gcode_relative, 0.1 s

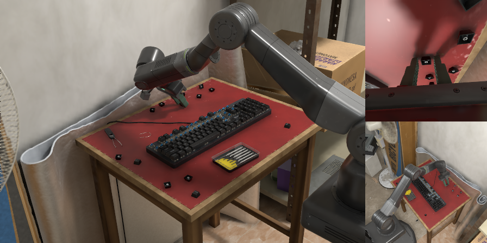R 746 -20 17, -3 -53 -85, 100 -5 0, 27. Base. Camera -246 918 710, 63 -60 -49, -71 -71 -5

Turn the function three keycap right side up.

G91 G1 X-0.1 Y0.5 Z0.2 A0.0 B0.1 C-0.5 S15.0
